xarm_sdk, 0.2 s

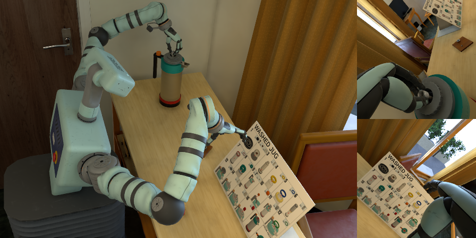R 490 -286 397, 0 0 -100, 100 0 0, 81, tips 12 -32 89, 18 110 90, 3 110 91. L 556 422 301, 0 1 -100, -77 64 0, 9, tips 13 -27 104, 20 -49 105, 6 -49 105. Base. Camera 14 -1063 1290, 28 69 -67, 95 -31 7
right.set_servo_cartesian([490.4, -286.5, 397.0, 179.9, 0.0, 90.1])
right.set_gripper_position(850)
right.move_thumb(12.4, -31.6, 88.9)
right.move_index(17.6, 109.8, 89.5)
right.move_middle(3.2, 110.4, 91.2)
left.set_servo_cartesian([555.8, 421.5, 301.1, 179.9, 0.3, -130.1])
left.set_gripper_position(100)
left.move_thumb(12.7, -26.6, 104.5)
left.move_index(20.4, -48.7, 105.0)
left.move_middle(5.5, -48.6, 105.1)
base.move(0.0, 0.0, 0.0)

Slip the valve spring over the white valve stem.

right.move_thumb(12.5, -31.7, 88.7)
right.move_index(17.6, 109.9, 89.4)
right.move_middle(3.2, 110.4, 91.1)
left.set_servo_cartesian([555.7, 421.6, 296.5, 179.9, 0.3, -130.0])
left.set_gripper_position(0)
left.move_thumb(13.5, -35.4, 101.6)
left.move_index(19.4, -44.3, 103.5)
left.move_middle(5.2, -44.4, 103.3)
